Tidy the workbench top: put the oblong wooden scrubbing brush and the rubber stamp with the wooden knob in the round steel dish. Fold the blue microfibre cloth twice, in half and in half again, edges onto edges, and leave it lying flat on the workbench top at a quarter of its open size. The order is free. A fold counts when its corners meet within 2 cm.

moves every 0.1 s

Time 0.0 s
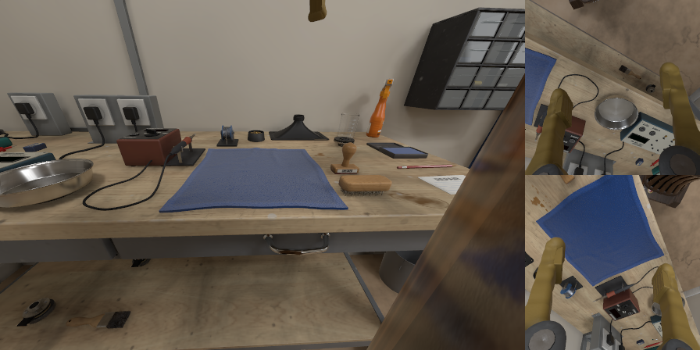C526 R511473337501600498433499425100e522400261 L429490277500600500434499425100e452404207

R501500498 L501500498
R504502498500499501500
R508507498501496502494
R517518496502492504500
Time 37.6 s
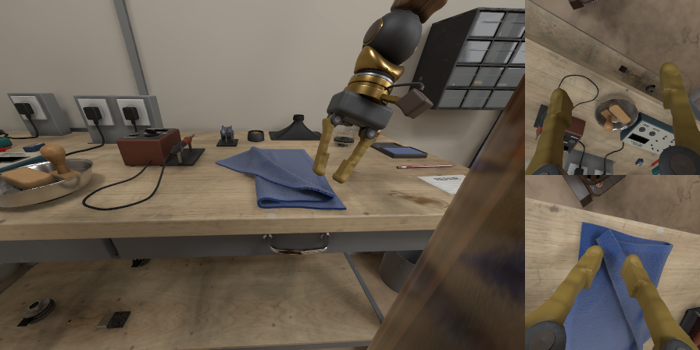C525 R528532321469592477405468500024e577415310 L429490277500600500434500425100e452404207

R465479533505491494500e438490510
R453492540507489493500e425501522
R447499541508488493503e423510524
R446501542508489493503e424515522
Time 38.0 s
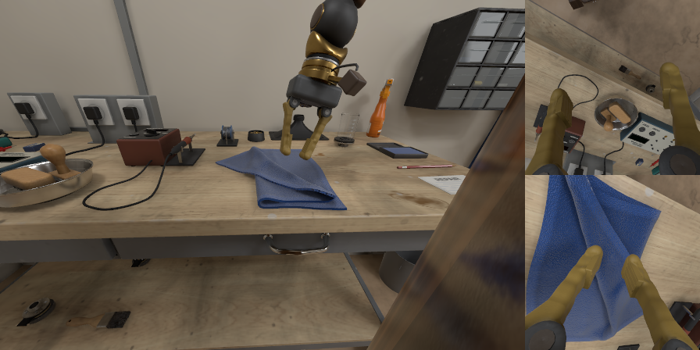C526 R512529334479596481404476486027e558411311 L429490277500600500434499425100e452404206

R446501541509489493500e426520519
R447501542509489493500e428524516
R447501542509489493500
R447501542509489493500
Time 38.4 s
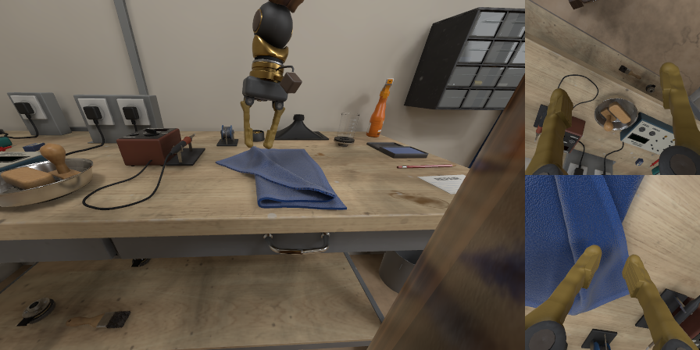C526 R496529347488599488405486473027e537415314 L429490277500600500434500425100e452404206

R447501541509489493500
R450501539508489494500
R455501536508490495500
R466501528506493496500
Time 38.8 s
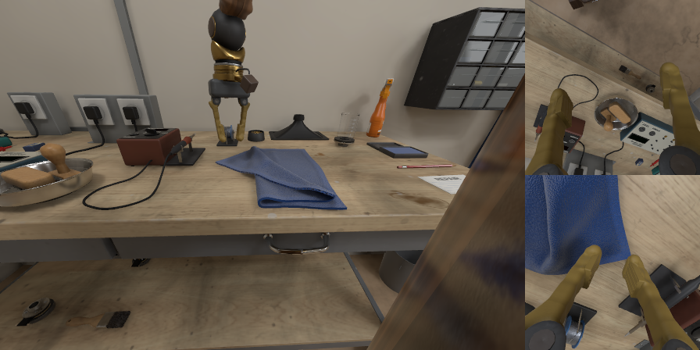C526 R477529362498600497409497459027e520423315 L429490277500600500434500425100e452404206

R477500519505495497500
R489500510
R496499504
hold
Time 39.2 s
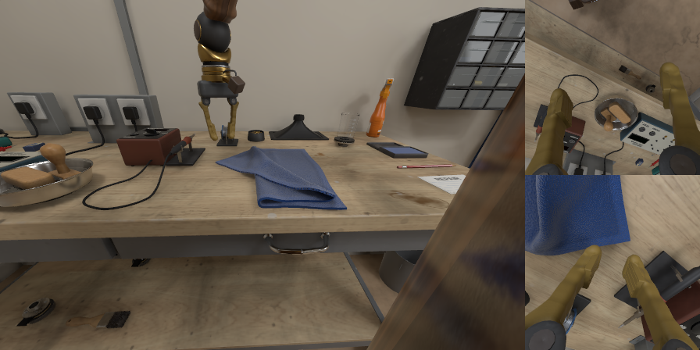C526 R472529366500600500410500456027e514428315 L429490277500600500434500425100e452404206

hold
hold
R503507497
R504517495
R506530492
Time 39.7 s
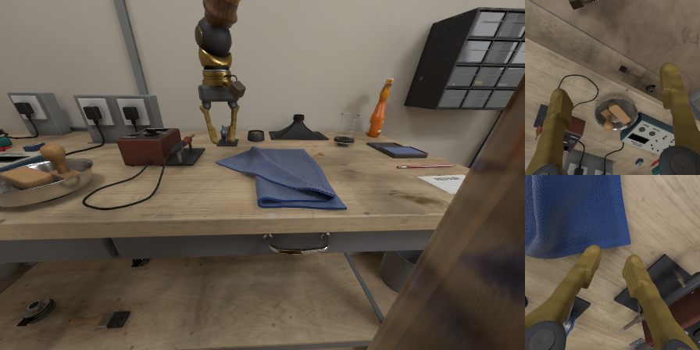C526 R472533365500600500410500456027e514429316 L429490277500600500434500425100e452404207

R506537491
R506534491
R505525493
R504513495
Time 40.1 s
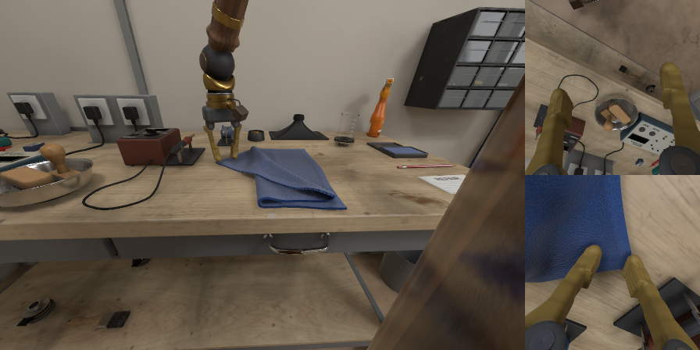C526 R474543363500600500410500456027e511433318 L429490277500600500434500425100e452404206

hold
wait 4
R501499498
R500499498
hold
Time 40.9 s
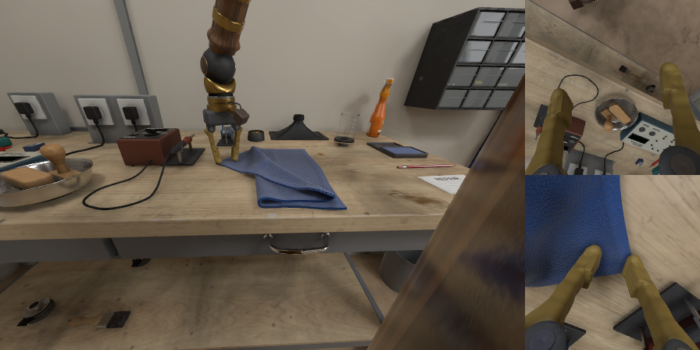C526 R474544362500600500410500456027e511434318 L429490277500600500434500425100e452404206

hold
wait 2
R502500499
R502501499
R503502500500500501492
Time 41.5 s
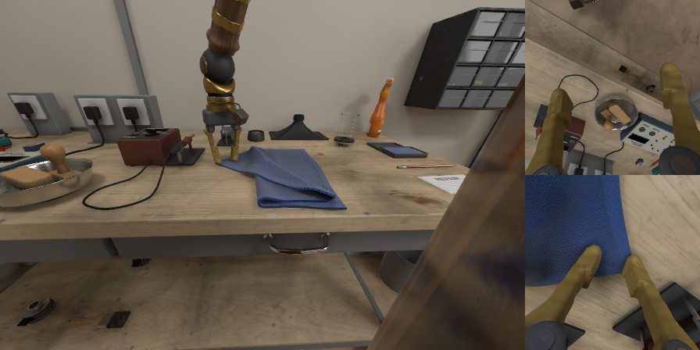C526 R474544362500600500410500456027e511434318 L429490277500600500434500425100e452404207

R504503500
R506503501500500500490
R507502501501500500490
R508501502501500500493
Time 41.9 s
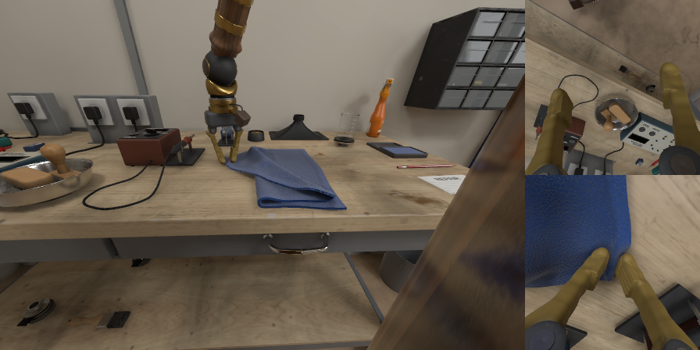C526 R475545363500600500410500456008e512435319 L429490277500600500434500425100e452404207

R508501502
R508501502500500500500
hold
hold
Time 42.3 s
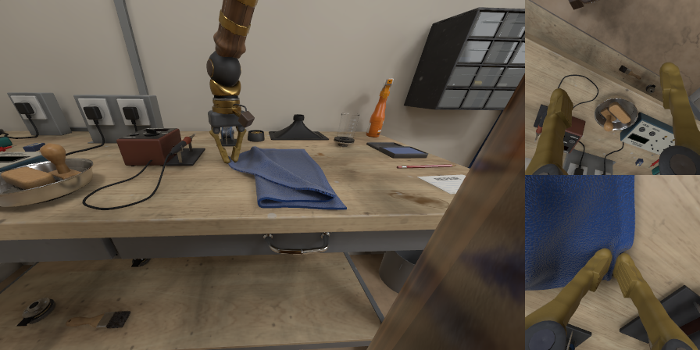C526 R476545364499600500410500456005e513434320 L429490277500600500434500425100e452404207

R503502499500500500495
hold
hold
hold
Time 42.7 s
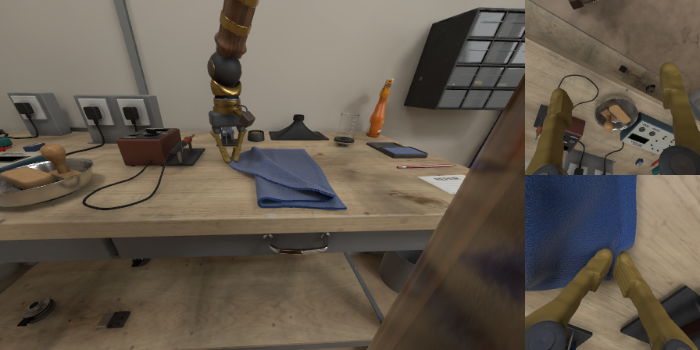C525 R477545364499600501410499456003e513434320 L429490277500600500434500425100e452404207

R503494499
R506487500500500499500
R511474503499500499500
R518462506
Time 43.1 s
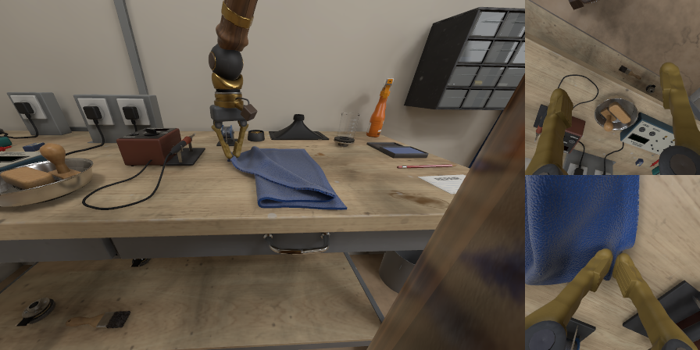C526 R478542364500600500410500456003e514432319 L429490277500600500434500425100e452404206

R527456511
R537458515499500502500
R545465519497500505500
R550473521496500508500
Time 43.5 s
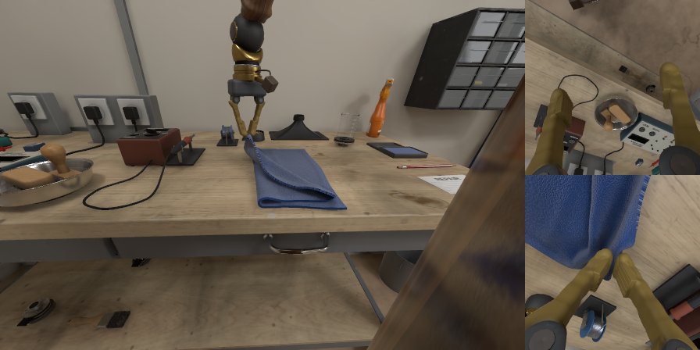C526 R488528369498600499410497456003e526424319 L429490277500600500434500425100e452404207

R553481523495501510500
R554489524495500511500
R555498524495500512500
R554506523495500512500
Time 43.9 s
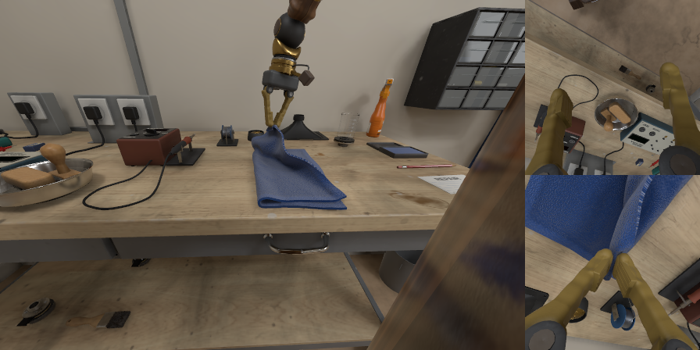C526 R507524379483598492412481457003e547425325 L429490277500600500434500425100e452404207

R550513521495501512500
R544516517495501511500
R534515512496500509500
R523511508497500506500
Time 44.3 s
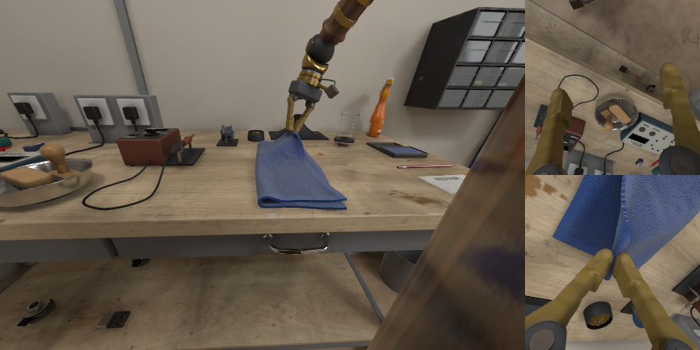C526 R520529385472595486414469459003e563434331 L429490277500600500434500425100e452404206

R513505503
hold
hold
hold
R502499499
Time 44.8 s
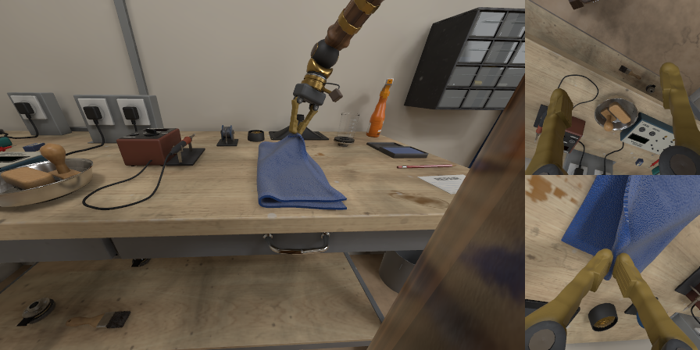C526 R523531386470594485415466459003e566437332 L429490277500600500434500425100e452404206

R504504500
R507510501501500501500
R510519502
R512525503
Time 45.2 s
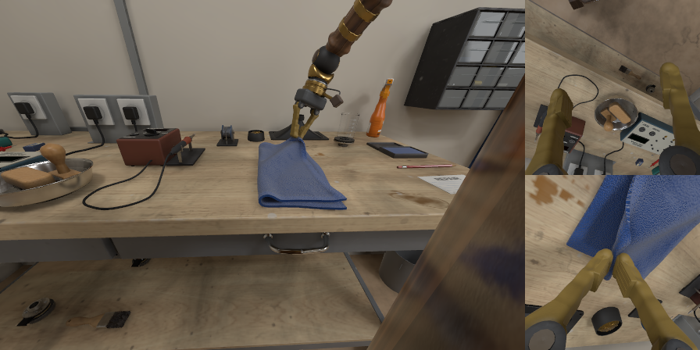C526 R525535387469594485415466459003e566440333 L429490277500600500434500425100e452404207

R511524502
R508518501
R505509499
R503503498501500500521
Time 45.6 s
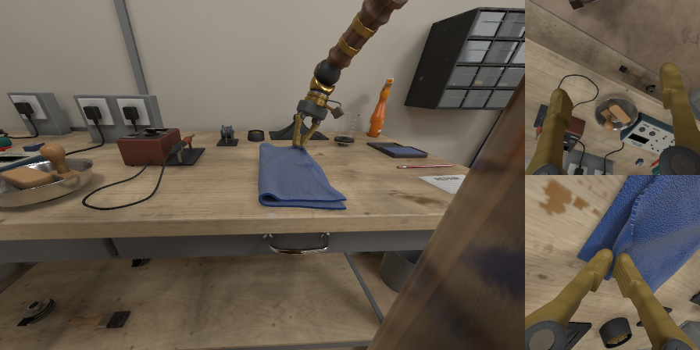C526 R527542388469594485415466459004e567445335 L429490277500600500434500425100e452404206

hold
hold
R502497498500500500500
hold
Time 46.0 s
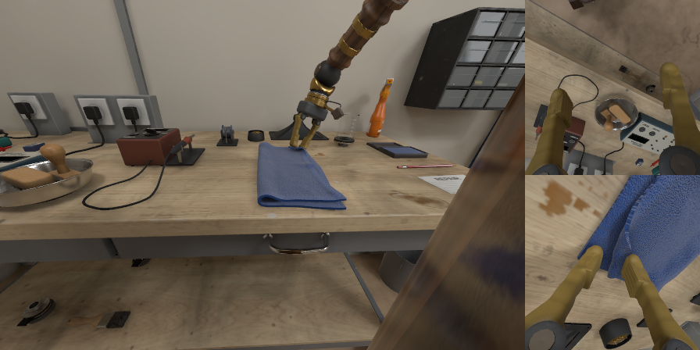C526 R527542388469594485415466459024e567445335 L429490277500600500434500425100e452404206

hold
hold
R503491499
R505483498
R507468494501496499500
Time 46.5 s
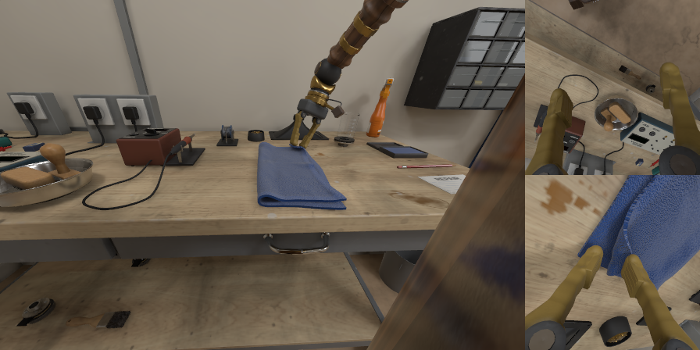C526 R527540388469594485415466459024e567444335 L429490277500600500434500425100e452404206

R507460486502492498503
R503464473503486497500
R498477460504482497504
R494490452504479496500
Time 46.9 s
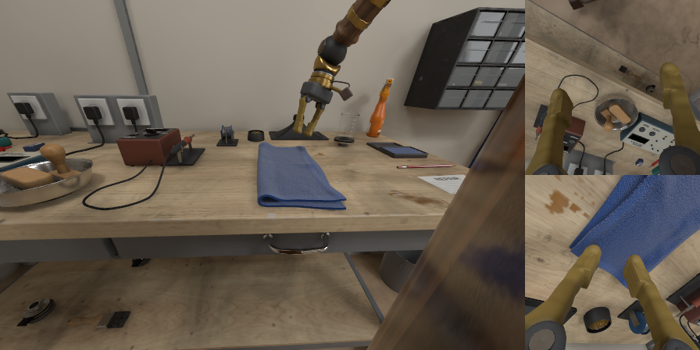C526 R528529381473595484421469447028e570434329 L429490277500600499434499425100e452404207

R492497449505477496500
R491499448505477495500
R491499448505477496503
R491499449505477496500
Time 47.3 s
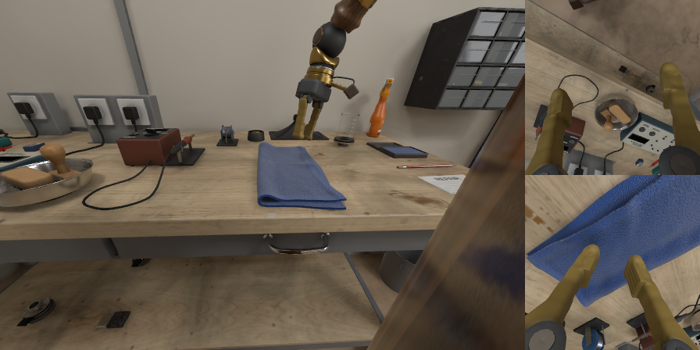C526 R524529365482597484436476427031e568424322 L429490277500600499434499425100e452404207

R491500449505477496500
R491500449505477496500
R491500449505477496503e473487493
R491499449505477496500
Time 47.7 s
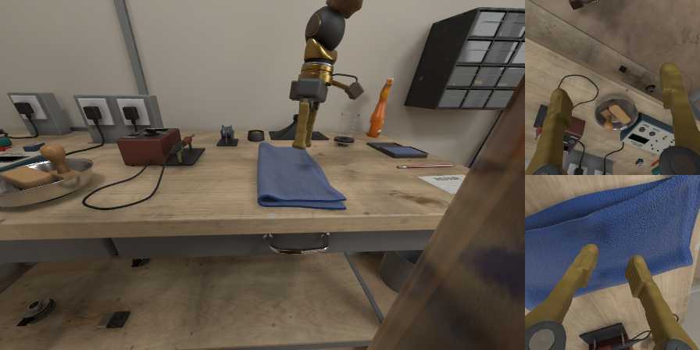C526 R521529348490599487457484411034e563416316 L429490277500600499434499425100e452404207

R491499450505477496500
R491499450504477496500
R490500450504478496503
R491500452504479496500
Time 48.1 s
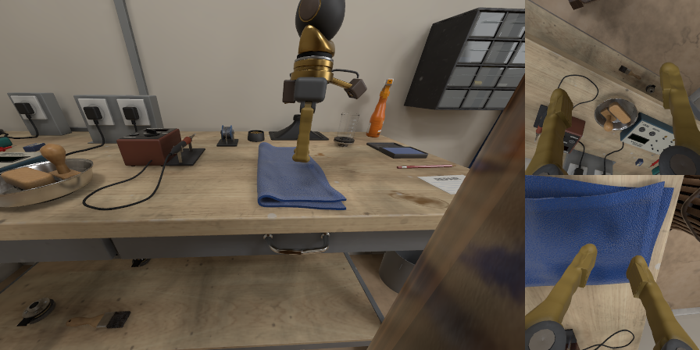C526 R518529333497600490479490403037e555409309 L429490277500600499434499425100e452404207

R492500457504481497500
R495500466503485498500
R497500476502489499500
hold
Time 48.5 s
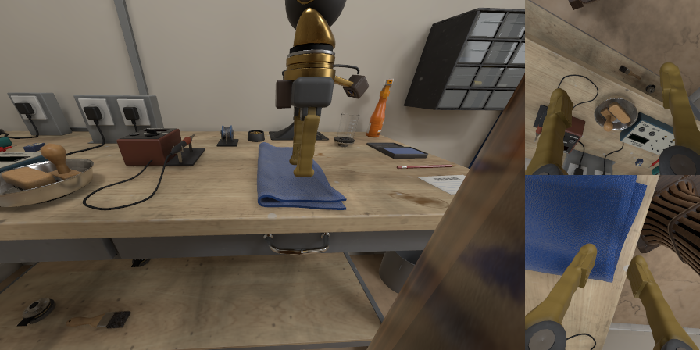C526 R515529319502600495501495400037e545405302 L429490277500600500434500425100e452404207

hold
R501499498
hold
hold
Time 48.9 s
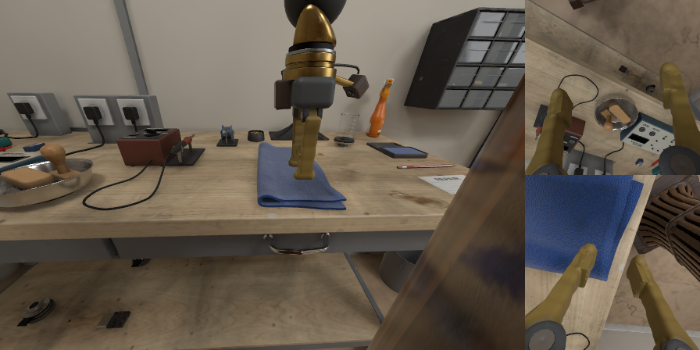C526 R515529317503600496503496400037e544405302 L429490277500600500434500425100e452404207

R501507500502500499500
R501517500505500498500
R501530501508499496500
R501537501510499495500
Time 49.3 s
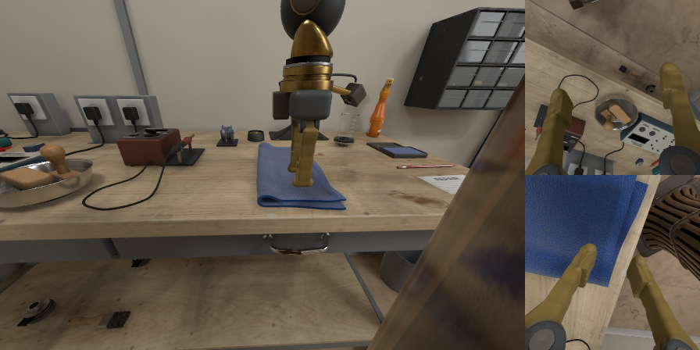C526 R515533318504600499503498400037e534406301 L429490277500600500434499425100e452404207

R501534500509499496500
R501525499506499498500
R502514499504499499500
hold
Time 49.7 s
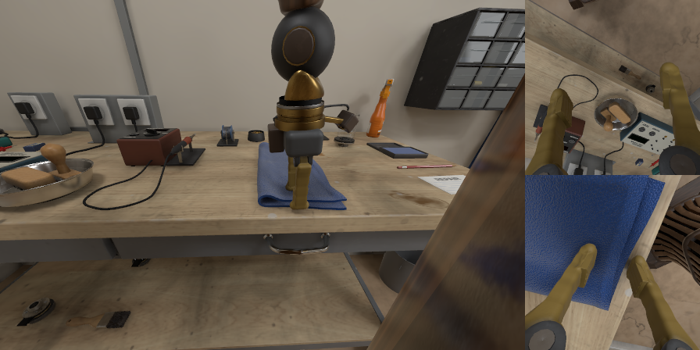C526 R515544318508599508504508400037e513414298 L429490277500600500434500425100e452404207

R502502499501500500500
hold
hold
hold
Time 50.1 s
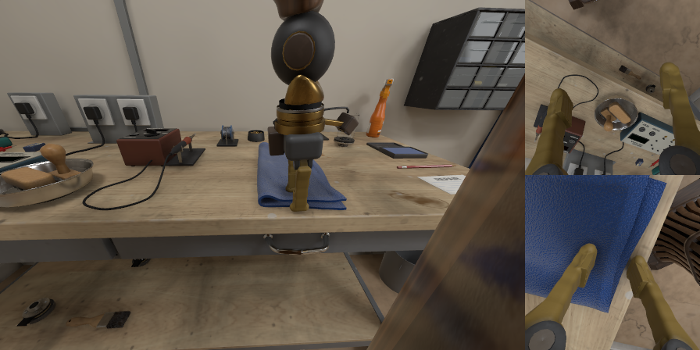C526 R515544318509599509504509400037e512414297 L429490277500600500434500425100e452404207

hold
hold
R502501499
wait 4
R502501499
R501502500500501500488
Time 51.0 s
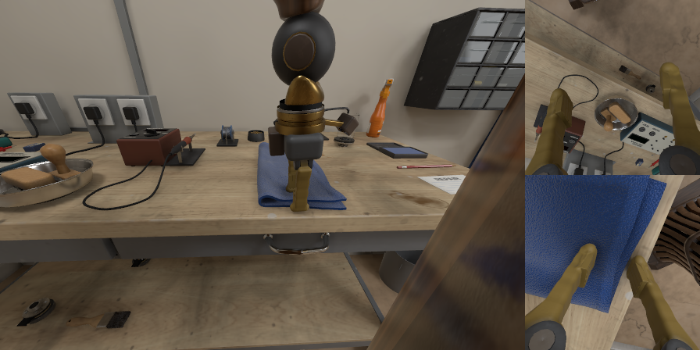C526 R515544318508599509504509400037e512414297 L429490277500600500434500425100e452404207

R501502502
R501501505500500500476
R502501507
R502501508500500500493
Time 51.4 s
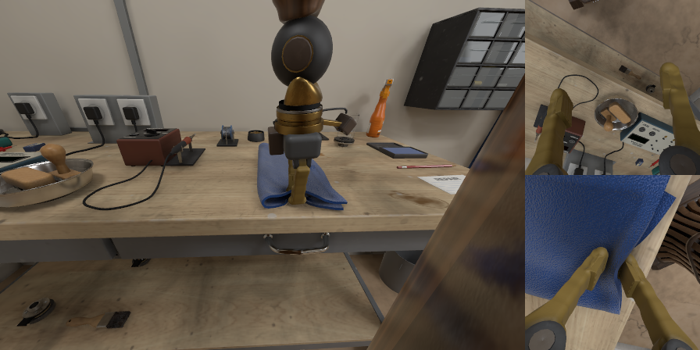C526 R515544320508599509504509400010e512415299 L429490277500600500434500425100e452404207

R502502509500500500493
R501502508
R501501505
R501501503
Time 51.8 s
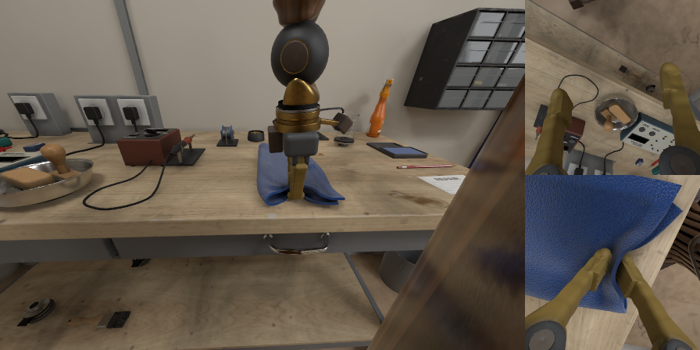C526 R515545323509599509503508400006e514415301 L429490277500600500434500425100e452404207

R501501501500500500490
hold
hold
hold
R501497503499500501500
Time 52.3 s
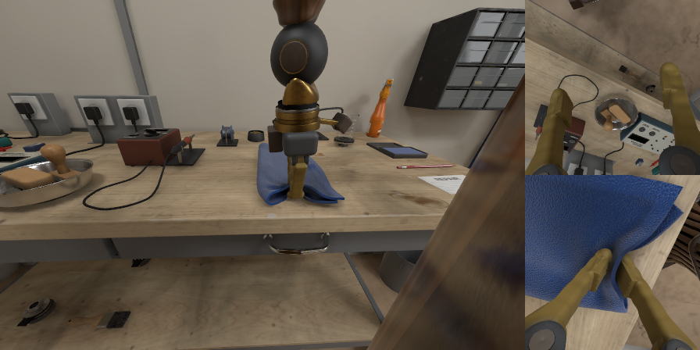C526 R515545323509599508503508400004e515415302 L429490277500600500434500425100e452404207

R501491508498500503500
R501481518495500506500
R502471526494500507500
R502464535495500506500
